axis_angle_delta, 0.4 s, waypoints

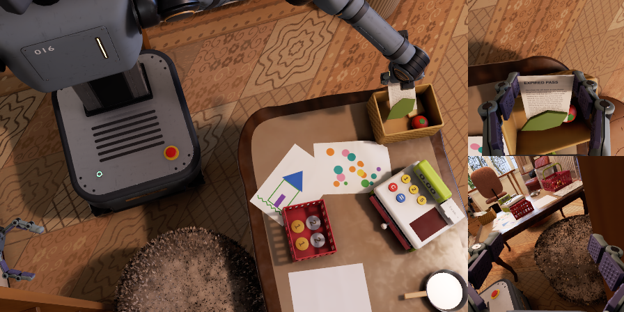R 404 -249 162, 50 86 -7, 78 -48 -40, 106. L 218 772 108, -19 25 -95, 24 95 20, 69. Camera 694 146 1523, -27 9 -96, 30 95 0

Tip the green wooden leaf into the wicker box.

right position: 0.0 0.0 0.0; rotation: 0.66 -0.75 0.03 0.1
left position: 0.9 -0.7 0.5; rotation: 0.66 0.75 0.00 13.8; gripper: 6.1
